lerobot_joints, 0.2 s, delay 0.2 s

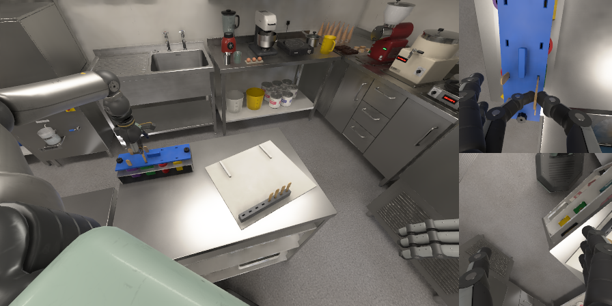R joints -17 129 29 135 -66 30 68, 378 -303 367, 0 0 -100, 0 100 0, 126, tips 0 -75 145, 23 74 147, 0 74 147, -23 74 147. L joints 105 79 -119 81 -75 2 130, 455 619 177, 4 6 -100, -79 -62 -6, 0, tips 0 9 144, 23 -80 145, 0 -6 146, -23 -79 145. Torso joints 924. Base. Head 25 47. Camera 126 36 750, 61 29 -74, 43 -90 0
{"right_j1.pos": -16.9, "right_j2.pos": 129.2, "right_j3.pos": 29.2, "right_j4.pos": 135.5, "right_j5.pos": -65.7, "right_j6.pos": 30.0, "right_j7.pos": 68.1, "right_grip.pos": 100, "right_thumb_x.pos": 0.0, "right_thumb_y.pos": -75.3, "right_thumb_z.pos": 145.1, "right_index_x.pos": 23.0, "right_index_y.pos": 73.6, "right_index_z.pos": 146.7, "right_middle_x.pos": 0.0, "right_middle_y.pos": 73.6, "right_middle_z.pos": 146.7, "right_ring_x.pos": -23.0, "right_ring_y.pos": 73.6, "right_ring_z.pos": 146.7, "left_j1.pos": 105.4, "left_j2.pos": 78.7, "left_j3.pos": -118.8, "left_j4.pos": 81.1, "left_j5.pos": -74.9, "left_j6.pos": 1.5, "left_j7.pos": 130.5, "left_grip.pos": 0, "left_thumb_x.pos": 0.0, "left_thumb_y.pos": 9.3, "left_thumb_z.pos": 144.2, "left_index_x.pos": 23.0, "left_index_y.pos": -79.8, "left_index_z.pos": 144.7, "left_middle_x.pos": 0.0, "left_middle_y.pos": -6.5, "left_middle_z.pos": 145.9, "left_ring_x.pos": -23.0, "left_ring_y.pos": -78.6, "left_ring_z.pos": 144.9, "t1.pos": 923.7, "forward.pos": 0.0, "left.pos": 0.0, "turn_left.pos": 0.0, "pan.pos": 25.4, "tilt.pos": 47.2}

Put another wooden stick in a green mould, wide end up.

{"right_j1.pos": -16.9, "right_j2.pos": 129.2, "right_j3.pos": 29.2, "right_j4.pos": 135.5, "right_j5.pos": -65.7, "right_j6.pos": 30.0, "right_j7.pos": 68.1, "right_grip.pos": 100, "right_thumb_x.pos": 0.0, "right_thumb_y.pos": -75.3, "right_thumb_z.pos": 145.1, "right_index_x.pos": 23.0, "right_index_y.pos": 73.6, "right_index_z.pos": 146.8, "right_middle_x.pos": 0.0, "right_middle_y.pos": 73.6, "right_middle_z.pos": 146.8, "right_ring_x.pos": -23.0, "right_ring_y.pos": 73.6, "right_ring_z.pos": 146.8, "left_j1.pos": 102.2, "left_j2.pos": 78.0, "left_j3.pos": -119.3, "left_j4.pos": 80.4, "left_j5.pos": -71.1, "left_j6.pos": 1.8, "left_j7.pos": 130.7, "left_grip.pos": 0, "left_thumb_x.pos": 0.0, "left_thumb_y.pos": 2.1, "left_thumb_z.pos": 141.0, "left_index_x.pos": 23.0, "left_index_y.pos": -79.4, "left_index_z.pos": 144.8, "left_middle_x.pos": 0.0, "left_middle_y.pos": 5.3, "left_middle_z.pos": 139.9, "left_ring_x.pos": -23.0, "left_ring_y.pos": -78.2, "left_ring_z.pos": 145.0, "t1.pos": 923.7, "forward.pos": 0.1, "left.pos": -0.1, "turn_left.pos": 0.0, "pan.pos": 25.3, "tilt.pos": 47.2}
